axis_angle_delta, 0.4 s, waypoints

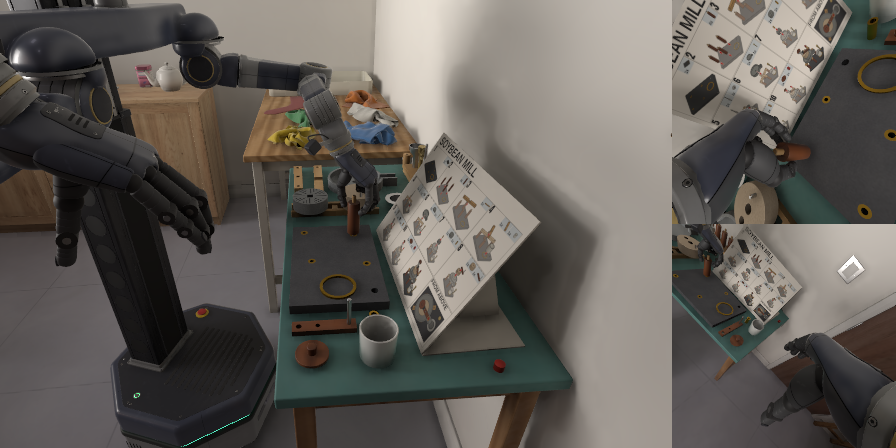R 440 -510 1094, 0 0 -100, 82 57 0, 96, tips 15 -12 123, 21 106 124, 4 106 125, -13 107 122, -28 104 102. L 524 67 847, -16 10 -98, -98 12 17, 32, tips 15 -23 124, 24 -70 125, 6 -71 125, -10 -40 66, -21 -39 59. Base. Camera 707 -766 1301, -23 83 -51, 97 26 -1

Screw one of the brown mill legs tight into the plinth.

right position: 0.0 0.0 0.0
left position: 0.0 0.0 -0.1; rotation: -0.08 0.06 0.99 51.7; thumb: 0.0 0.0 0.0; index: 0.0 0.0 0.0; ring: 0.0 0.0 0.0; little: 0.0 0.1 0.1
base: 0.0 0.0 0.0
